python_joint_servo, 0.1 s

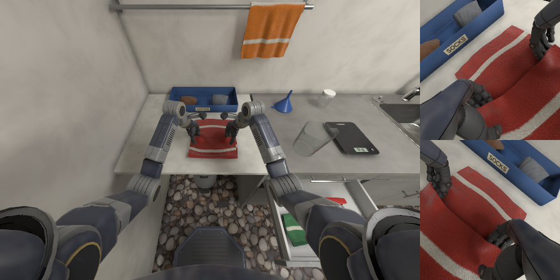R joints 10 42 -27 72 25 -90 11, 561 -103 307, -34 11 -94, 93 20 -31, 38, tips 15 20 124, 21 74 125, 4 73 125, -13 74 121, -28 76 109. L joints 1 41 -18 71 19 -90 11, 562 75 307, -33 -11 -94, -93 20 31, 38, tips 15 -21 124, 21 -73 125, 4 -74 126, -12 -74 122, -28 -76 109. Torso joints 651. Base. Head 0 52. Camera 110 0 883, 61 0 -79, 0 -100 0
right.servo_j([0.177, 0.733, -0.475, 1.265, 0.445, -1.568, 0.195])
right.gripper.move(0.038)
right.move_thumb(0.015, 0.020, 0.124)
right.move_index(0.021, 0.074, 0.125)
right.move_middle(0.004, 0.073, 0.125)
right.move_ring(-0.013, 0.074, 0.121)
right.move_little(-0.028, 0.076, 0.109)
left.servo_j([0.025, 0.723, -0.322, 1.242, 0.340, -1.576, 0.195])
left.gripper.move(0.038)
left.move_thumb(0.015, -0.021, 0.124)
left.move_index(0.021, -0.073, 0.125)
left.move_middle(0.004, -0.074, 0.126)
left.move_ring(-0.012, -0.074, 0.122)
left.move_little(-0.028, -0.076, 0.109)
torso.move(0.651)
base.move(0.000, 0.000, 0.000)
head.move(0.001, 0.906)

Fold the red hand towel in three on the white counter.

right.servo_j([0.174, 0.745, -0.472, 1.253, 0.448, -1.567, 0.193])
right.move_middle(0.004, 0.074, 0.125)
right.move_ring(-0.013, 0.073, 0.122)
right.move_little(-0.029, 0.075, 0.109)
left.servo_j([0.023, 0.733, -0.320, 1.233, 0.342, -1.578, 0.195])
left.move_middle(0.004, -0.074, 0.125)
left.move_little(-0.027, -0.076, 0.109)
